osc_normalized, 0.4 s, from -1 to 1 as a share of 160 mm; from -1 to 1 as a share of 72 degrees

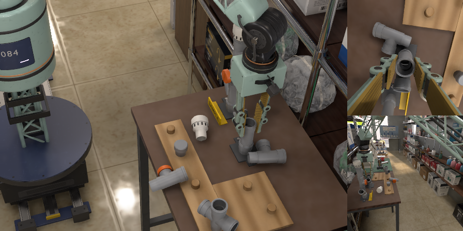R 778 581 116, -1 0 -100, -1 -100 0, 38. Camera 1746 9 1309, -65 23 -72, 32 95 2

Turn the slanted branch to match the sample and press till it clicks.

[0.001, 0.000, -0.020, 0.000, 0.000, 0.000, 0.68]
